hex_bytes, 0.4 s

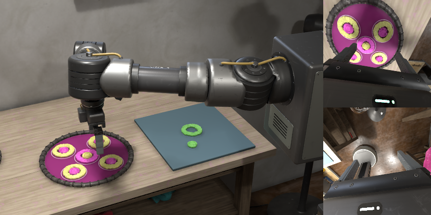R 707 683 1657, 0 100 0, 96 0 29, 110. L -205 918 1344, 0 100 0, 29 0 -96, 110. Camera 1010, 0 51 86, 100 1 0

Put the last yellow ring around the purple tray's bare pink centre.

8008008008008008000007087B24BB800800800000
